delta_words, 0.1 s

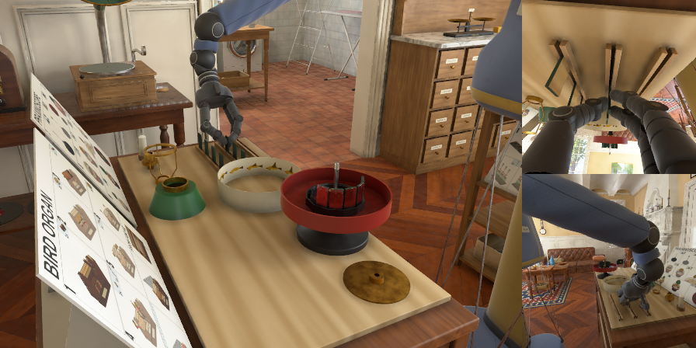R -101 433 1183, 29 73 -62, 90 1 43, 0, tips 0 -10 176, 15 10 178, -15 10 178. Camera 493, 0 42 91, 100 0 0

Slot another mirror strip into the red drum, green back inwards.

R up 12t500528483i500475487m500477488
